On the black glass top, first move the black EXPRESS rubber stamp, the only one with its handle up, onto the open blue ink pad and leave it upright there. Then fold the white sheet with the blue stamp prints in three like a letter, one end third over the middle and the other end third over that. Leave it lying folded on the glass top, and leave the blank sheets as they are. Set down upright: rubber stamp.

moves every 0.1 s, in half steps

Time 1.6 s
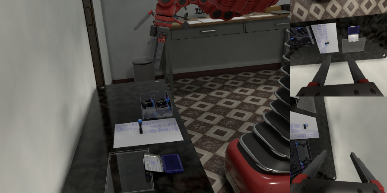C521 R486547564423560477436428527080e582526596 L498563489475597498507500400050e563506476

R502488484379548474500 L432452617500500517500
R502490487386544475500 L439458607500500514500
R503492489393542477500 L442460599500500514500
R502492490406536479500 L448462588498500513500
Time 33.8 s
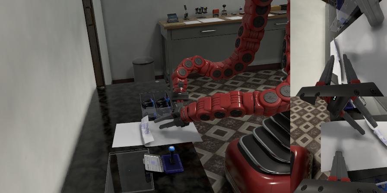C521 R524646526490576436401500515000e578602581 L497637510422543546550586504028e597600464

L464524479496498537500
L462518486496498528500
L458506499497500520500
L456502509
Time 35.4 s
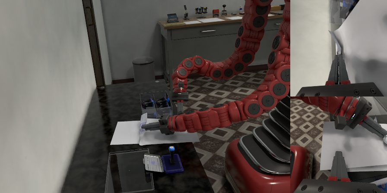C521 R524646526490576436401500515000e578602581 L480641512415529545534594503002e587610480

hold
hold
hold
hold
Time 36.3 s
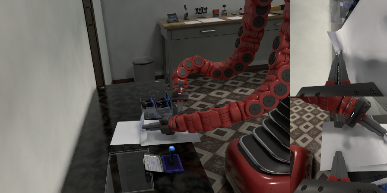C521 R524646526490576436401500515000e578602581 L481640511415529545533594503002e588610479

L516476482500500494500
L522470488502500487500
L530462494503500477500e509442437
L537458501504500472500
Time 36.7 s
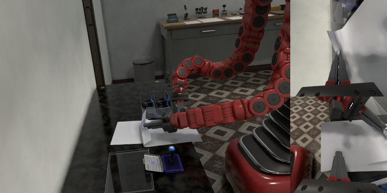C521 R524646526490576436401500515000e578602581 L484636508417534545539592503002e590606473

L544460506504500472500
L544462511503500477500
L551476513502500482500
L552484511502500487500e526470472
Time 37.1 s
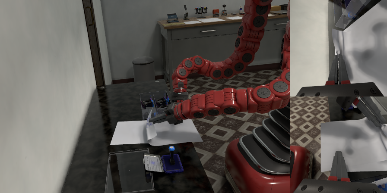C521 R524646526490576436401500515000e578602581 L491631508422544545551586504002e591594463

L556492510e539494483
L554498507e545514493
L552502509501502504500
L549508506501502507500
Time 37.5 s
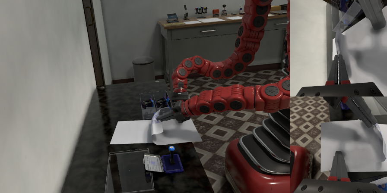C521 R524646526490576436401500515000e578602581 L499631510423546545554584504002e597593460

L547512506500502508500
L541512505500500508500
L527508505
hold
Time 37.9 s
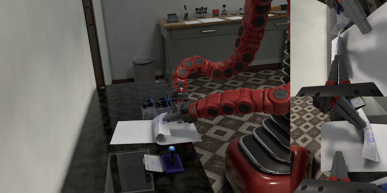C521 R524646526490576436401500515000e578602581 L506633510422543545550587504002e604596460

hold
L503500500
hold
hold
L513506502500500503500
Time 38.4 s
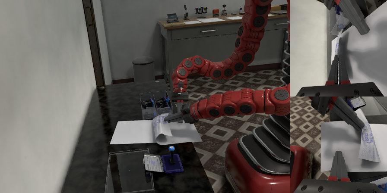C521 R524646526490576436401500515000e578602581 L506633511421542545549587504002e605597460

L525516504
L537524504500500506500
L541530505500500508500
L538532505500500508500
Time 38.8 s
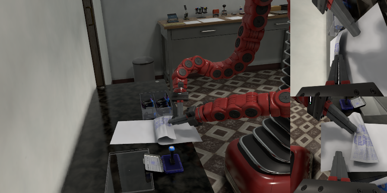C521 R524646526490576436401500515000e578602581 L511637511420540545546589504002e610599460

L535532505500500508500
L530534502
L523530503
L514526503
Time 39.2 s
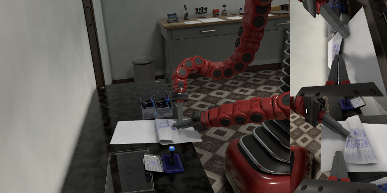C521 R524646526490576436401500515000e578602581 L516642511419538545544590504002e614601459

R504500502 L508522503
R506482503
R505460506
R504434507e488478514 L504504499
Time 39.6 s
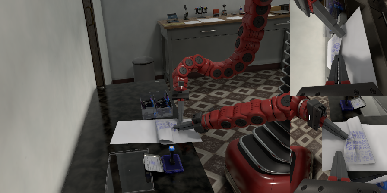C521 R525643527490577437401500515000e579601581 L516644512418537545543590504002e613602459

R498422507e477468528
R473432501e451460533 L504504499499500499500
R441446495e424450527
R404464489e402446510 L501504499
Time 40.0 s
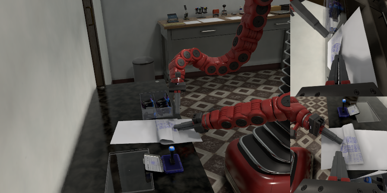C521 R520633527491577437401500515000e573596585 L516644512418537545543590504002e614602459

R386478487
R377488484499502501500
R383498484500506503500
R399508483
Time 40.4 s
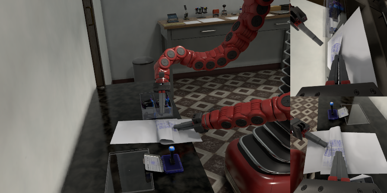C521 R501631525491576436401501516000e556587583 L516644512418537545543590504002e614602459

R417514485501508501500
R444510490
R473508495
hold
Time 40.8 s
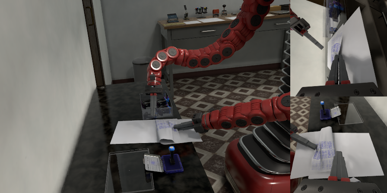C521 R492633523489576437402501518000e548583578 L516644512418537545543590504002e614602459

hold
hold
hold
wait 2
R518506499500494500500
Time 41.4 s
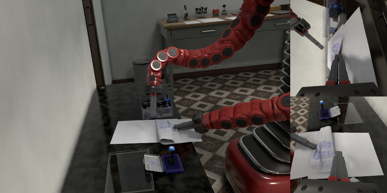C521 R492633523488577437402500519000e548583578 L516644512418537545543590504002e614602459

R537514498500488500500
R552522497500484500500
R555524497500482500500
R541524497
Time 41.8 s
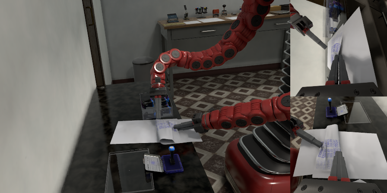C521 R500636522493577436401500511000e552586579 L516644512418537545543590504002e614602459

R526526498500492500500
R509524497
R496520498
R484516498
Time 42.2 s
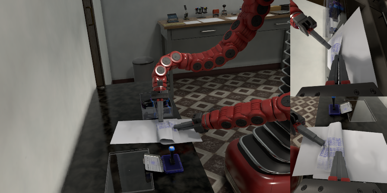C521 R501640522495577436400500508000e553588578 L516644512418537545543590504002e614602459

R477514499
R477514499
R479514498
R484514498
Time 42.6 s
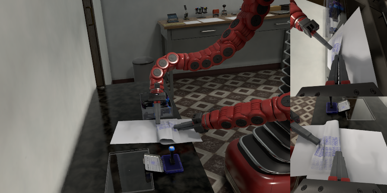C521 R497643522495577436400500508000e549586577 L516644512418537545543590504002e614602459

R493516498
R496516498
R497516500
hold
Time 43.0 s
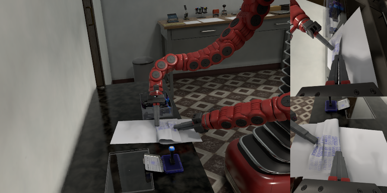C521 R496645522495577436400500508000e548586576 L516644512418537545543590504002e614602459

hold
hold
R501504501
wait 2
R500502500
R499500501
R496500501
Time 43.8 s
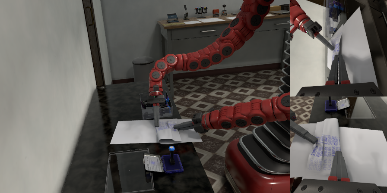C521 R496645522495577436400500508000e548586576 L516644512418537545543590504002e614602459

R492500500
R489500500
R489500500
R489502500
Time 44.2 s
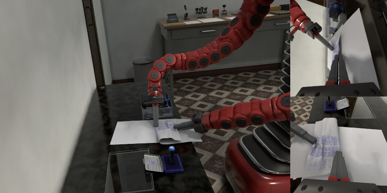C521 R495645521495576436400501508000e546585575 L516644512418536545542590504002e613602459

R490504501
hold
hold
hold
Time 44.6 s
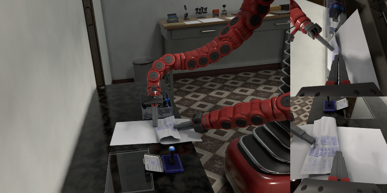C521 R494645521495576436400501508000e545584575 L516644512418536545542590504002e613602459

hold
L504500496
L504496496
L503492497
L503488500500500500512
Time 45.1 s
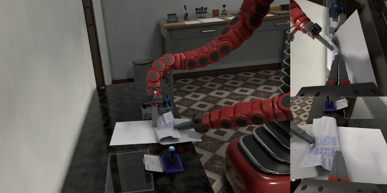C521 R494645521495576436400501508000e545584575 L516644512419537545543590504002e614602460

hold
hold
hold
L504498499
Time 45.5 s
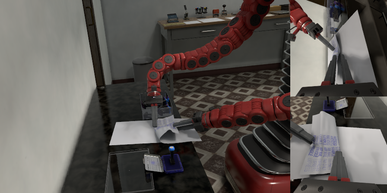C521 R494645521495576436400500508000e545584575 L516643512418537545543590504013e615602460

L510492496
L519486491
L520476489
L519468488500500497500
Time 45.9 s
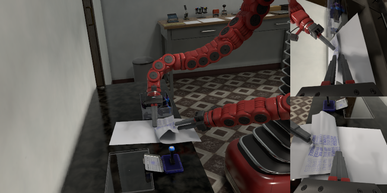C521 R494645521495576436400500508000e545584575 L519640510418537545543590504014e617601459

L512458489502498493500
L505448490502496487500
L496448490502494482500
R501502501 L485456484503492477522
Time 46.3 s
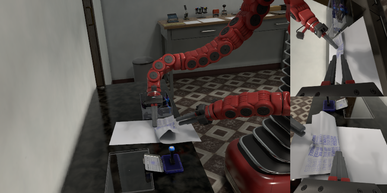C521 R494645521495576436400500508000e545584575 L520633509420542543549587506014e621601461

R501496501 L454470475504494472500e439482502
R501488501 L427482467504498469500
R503476500 L406490465502500470500
R501464499 L399492466502500476500
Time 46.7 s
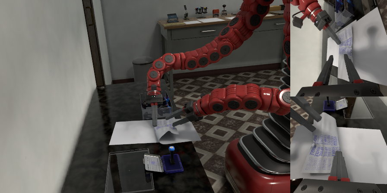C521 R494644522495577436400501509000e546584575 L508631504427553542562578508036e609598461

R503462497500498500500 L407498472502500484500
R503466497500496500500 L424502478
R507474496500494500500 L441512481
R507480496500494500500 L455512487
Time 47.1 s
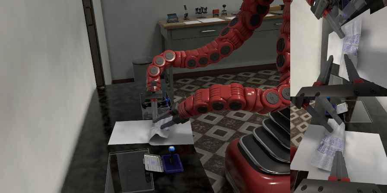C521 R494639521496577436400500507000e546582576 L496632500430557543566575508036e594597463

R506486497 L472512491
hold
hold
hold
hold
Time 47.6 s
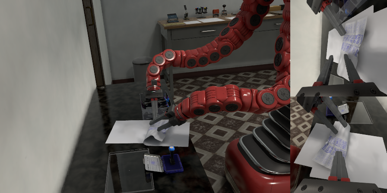C521 R495638521497577436400500505000e545582576 L493633500430557543566575508036e591597464

R494498503499502501500 L497502500498500483500
R487498504499504501500 L493504501494500464500
R481498507500508500500 L489508502489500444500
R479498506500508500500 L490512501485502432500
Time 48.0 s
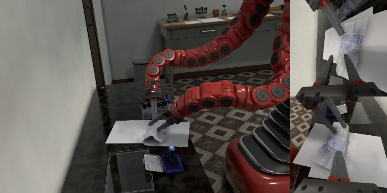C521 R493638521495577436400500507000e545581576 L492635500439567542576565506036e584593464

R484498507500508500500 L489510500482502426500
R489498505500506500500 L492510500482502426500
R493500504500506500500 L494510503484500430500
R497502503 L501510504486500439500
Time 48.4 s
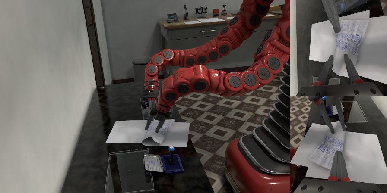C521 R491638522493577436401500511000e544581576 L490637499469588535595532501036e560579473

R499504501 L503508506489500447500e374408585
R501506501 L504508507490502454500e386408574
R500510500 L504512507491502464500e402416559
R500514500 L507514507492504474500e425424543
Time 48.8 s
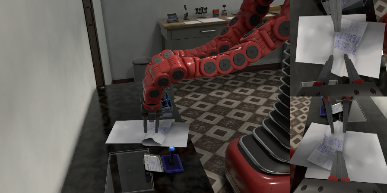C521 R490639522492577436401500512000e544581576 L489639500494595531600507501036e543566484

R499516501 L508518503e451452524
R497516500 L507522502e476474512
R496516501 L507524499e487492504
R497518500 L504522499499502501500e490498501
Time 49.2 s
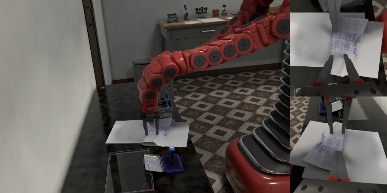C521 R490642522492577436401500512000e543581575 L490643500500596528600500499036e537560488

R499518501 L504522499
R500516500 L503518500
R497512500 L503514500
R497508500500500500500 L504510502
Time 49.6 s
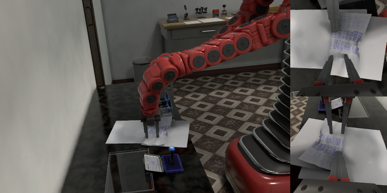C521 R489645522493577436401500512000e543581575 L490646500500596528600501498036e536560488

hold
R500504500
hold
hold
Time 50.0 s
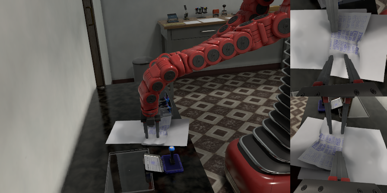C521 R489645522493576436401500512000e542581574 L490646500500596528600501498035e535560487

hold
R503504500500498500500 L508506500500496500500
R506504500500496500500 L514506500500494500500
R511504500500492500500 L520506501500492500500e518508516
R516504499501488499500 L525506501500490500500e525506521
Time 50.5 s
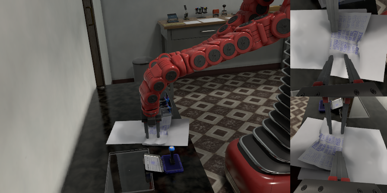C521 R490645522494576435400500510000e541580575 L491646500499596528600501501035e537561488

R520504498501486499500 L534508501500486500500e528500526
R523502498503482500500 L538506500500482500500e536504527
R524502496500480500500 L541506500499480499500e536496529
R524502496500480500500 L540506501500480500500e535490528
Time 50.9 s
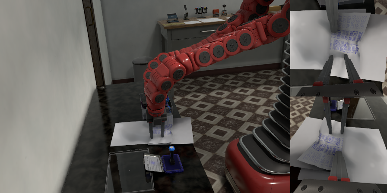C521 R492645522499576435400500501000e540578574 L496646500497596528600501509035e542560492

R523502498501482499500 L535506500500482500500e528486523
R521502499501484499500 L531506501500484500500e523490519
R518502499501486499500 L528506501500488500500e512486516
R513500499 L523506501499490499500e507486513
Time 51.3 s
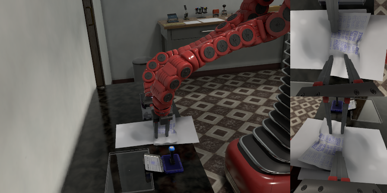C521 R495645521505576436400500492000e538576573 L501646500494596528598501518035e546557496

R510486499500492500500 L517506500
R507470502
R504458507503500500500
R501456513503506500500
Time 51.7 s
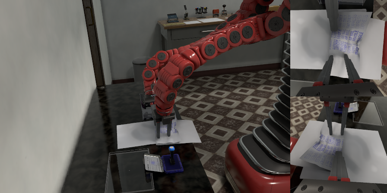C521 R496642521507577436401500489000e539576574 L502646500494596528598500521035e547555497

R504462524508514500500
R507470534513522499500
R510476540516528499500
R513480540516528499500
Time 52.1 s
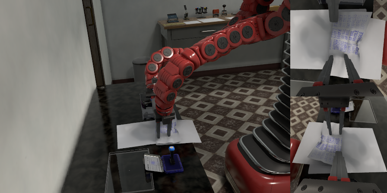C521 R497637526501580440400500499000e545580577 L502646500494596528598500521035e547555497

R510488529511522500500
R505492514506512500500
hold
hold
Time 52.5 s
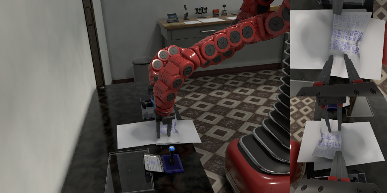C521 R498636530495583444400500508000e549582580 L502646500494596528598500521035e547555497

hold
R500506500 L503500500
R500516500 L503496500e492488500
R500526500 L503494500e489482500
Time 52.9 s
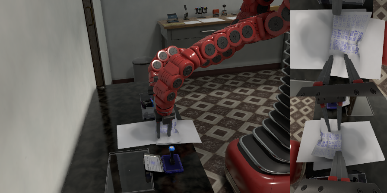C521 R498637530496583444400500508000e549582579 L503646500494596527598500521035e546554497

R499530501 L501492501e487478498
R497532503
R496530501
R494526500
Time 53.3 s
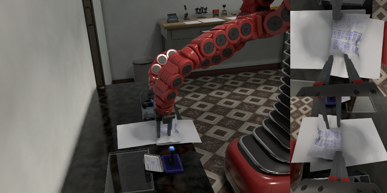C521 R497642530496583444400500508000e549584579 L503646500494596528598500521036e545551497

R494524500
R497520500
R499518501
hold
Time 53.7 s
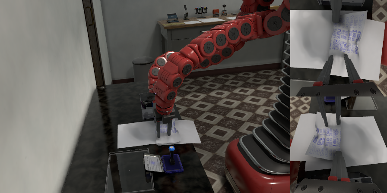C521 R496646530496583444400500508000e548585578 L503646500494596527598500521036e545551497

R500506500
hold
hold
R501480499
R503460500
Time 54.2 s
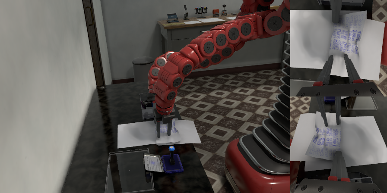C521 R496646530496583444400500508000e548585578 L503646500494596527598500521036e545551497

R504446496
R510448493497500500500
R525462482492500500500
R539480474484500501500
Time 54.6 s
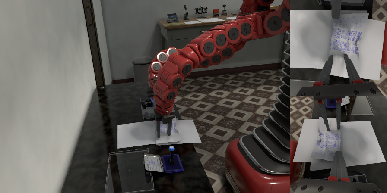C521 R498638529495582443400500509000e549584579 L503646500494596527598500521036e545551497

R546490470482500501500
R545498474484500501500
R536518483489500500500
R521530491
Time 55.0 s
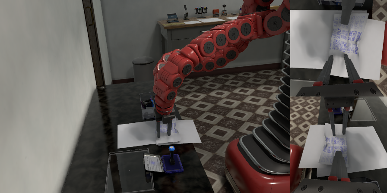C521 R504638525495577437400500509000e556589581 L503646500494596527598500521036e545551497

R513538496
R510538499 L501496499
R508532500 L501486499e494484497
R506524500e501504499 L503472497e493466493
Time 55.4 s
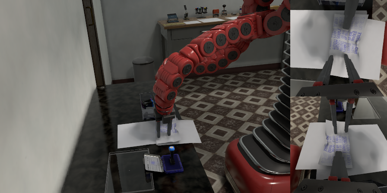C521 R506644524495576436400500509000e558592580 L503645500494596527598500521036e545551497

R503516500e499500501 L502452496e490444490
L503438494e493432487
L503432494e495426483
L502438493e492426474
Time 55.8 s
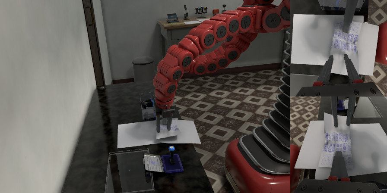C521 R506646524495576435400501508000e558592581 L503637499493596527598501521036e544541495

L502456496
hold
hold
L501496499500500500500
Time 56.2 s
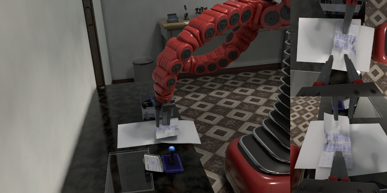C521 R506646524495576435400501508000e558592581 L503632499494596527598500521036e544534493

hold
hold
R501488501 L472498491501514501500e471520489
R500474500e499494501 L447502484503528500500e452546482
R499470499e494490500 L441504484504534502500
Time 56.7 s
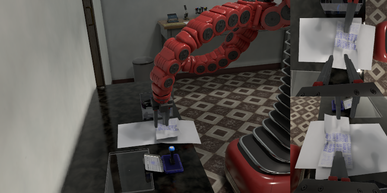C521 R506644524495576436400500508000e558592581 L499632497495596528599501516036e541536491

R499474499500498500500 L458508496506534500500
R500482500500498500500 L469504499506528500500
R499488501 L475504499506524500500
R500490500 L477506499506522500500e479552460
